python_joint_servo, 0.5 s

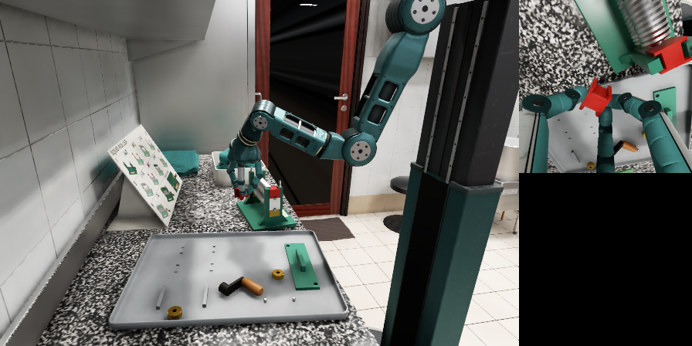R joints 12 11 104 -25 -84 -144, 468 -129 991, 0 -1 -100, -61 79 0, 22, tips 0 -35 153, 10 6 152, -10 6 153. Torso joints 832. Base. Camera 590 752 1358, -17 -93 -33, -98 18 1
arm.servo_j([0.203, 0.201, 1.819, -0.445, -1.465, -2.512])
arm.gripper.move(0.022)
arm.move_thumb(0.000, -0.035, 0.153)
arm.move_index(0.010, 0.006, 0.152)
arm.move_middle(-0.010, 0.006, 0.153)
torso.move(0.832)
base.move(0.000, 0.000, 0.000)

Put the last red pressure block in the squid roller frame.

arm.servo_j([0.459, 0.297, 1.843, -0.459, -1.587, -2.540])
arm.gripper.move(0.006)
arm.move_thumb(0.000, -0.017, 0.147)
arm.move_index(0.004, 0.002, 0.149)
arm.move_middle(-0.003, 0.002, 0.150)
